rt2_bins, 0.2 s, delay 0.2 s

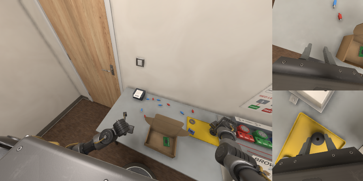R 577 -550 832, 12 -18 -98, -79 -61 2, 44. L 384 153 946, 37 1 -93, 0 -100 -1, 40. Base. Camera 129 20 1642, 68 18 -71, 26 -97 0

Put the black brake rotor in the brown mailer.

0 107 149 151 120 130 145 173 128 128 128 128 128 128 162 128 128 128
